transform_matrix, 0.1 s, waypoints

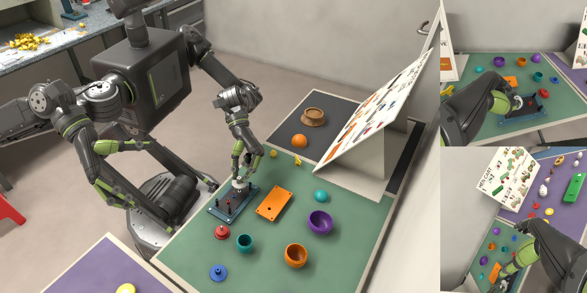R 358 -425 259, 79 45 -42, 25 -86 -44, 96, tips 15 -12 123, 21 106 124, 4 106 125, -13 107 122, -28 104 102. L 460 -199 72, -5 -68 -74, -100 7 1, 0, tips 15 -36 125, 16 -58 126, 6 -44 65, -10 -41 59, -22 -41 53. Camera 709 -695 683, -39 64 -67, 88 47 -6
right matrix: 0.562 0.254 0.787 0.358 -0.238 -0.861 0.448 -0.425 0.792 -0.440 -0.423 0.259; gripper: 0.096; thumb: 0.015 -0.012 0.123; index: 0.021 0.106 0.124; middle: 0.004 0.106 0.125; ring: -0.013 0.107 0.122; little: -0.028 0.104 0.102
left matrix: -0.044 -0.998 -0.049 0.460 -0.735 0.066 -0.675 -0.199 0.677 0.006 -0.736 0.072; gripper: 0.000; thumb: 0.015 -0.036 0.125; index: 0.016 -0.058 0.126; middle: 0.006 -0.044 0.065; ring: -0.010 -0.041 0.059; little: -0.022 -0.041 0.053

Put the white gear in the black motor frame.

right matrix: 0.562 0.254 0.787 0.357 -0.238 -0.862 0.448 -0.424 0.792 -0.439 -0.424 0.259
left matrix: -0.037 -0.999 -0.039 0.459 -0.731 0.054 -0.680 -0.199 0.681 0.003 -0.732 0.071; gripper: 0.001; thumb: 0.016 -0.044 0.123; index: 0.017 -0.052 0.123; little: -0.021 -0.041 0.053
